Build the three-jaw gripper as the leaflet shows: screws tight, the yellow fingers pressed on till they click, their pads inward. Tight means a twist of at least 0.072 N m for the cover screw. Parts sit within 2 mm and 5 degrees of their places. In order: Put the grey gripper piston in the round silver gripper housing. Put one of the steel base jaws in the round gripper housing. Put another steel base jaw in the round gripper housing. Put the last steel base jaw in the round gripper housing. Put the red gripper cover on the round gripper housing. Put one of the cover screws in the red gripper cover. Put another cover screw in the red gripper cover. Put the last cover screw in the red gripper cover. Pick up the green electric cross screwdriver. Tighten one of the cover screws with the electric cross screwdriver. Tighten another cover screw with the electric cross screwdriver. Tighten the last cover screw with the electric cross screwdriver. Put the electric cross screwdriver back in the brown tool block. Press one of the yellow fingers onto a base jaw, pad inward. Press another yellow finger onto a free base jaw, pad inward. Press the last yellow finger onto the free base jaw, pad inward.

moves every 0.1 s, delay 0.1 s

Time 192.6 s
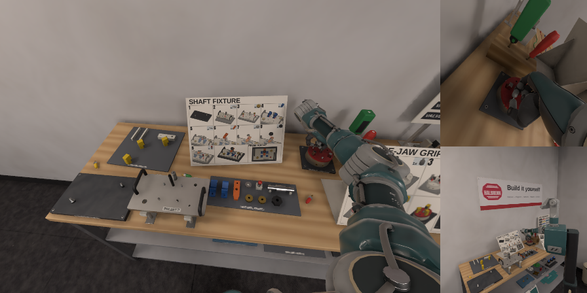C547 R605651387500600503597501478000t517536606i519555608m507545563r490543556l478542551e585585308 E480547

hold
R499500499
hold
R499499498
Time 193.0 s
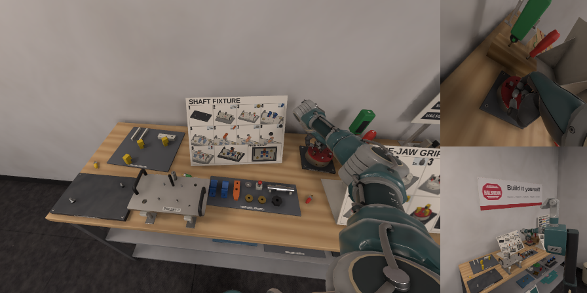C547 R605651387500600503597501478000t517536606i519555608m507545563r490543556l478542551e585586308 E480547

hold
hold
hold
R499500498
R499501498
